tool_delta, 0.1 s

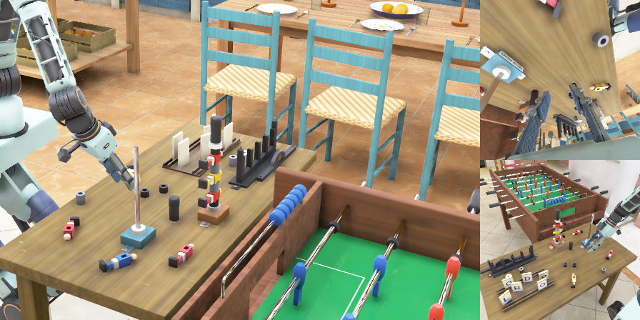R -268 824 1556, 36 86 36, -71 0 71, 48. Base. Camera 931, 2 44 90, 100 -4 0

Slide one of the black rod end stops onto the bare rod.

R460519530498500497500 B500500500
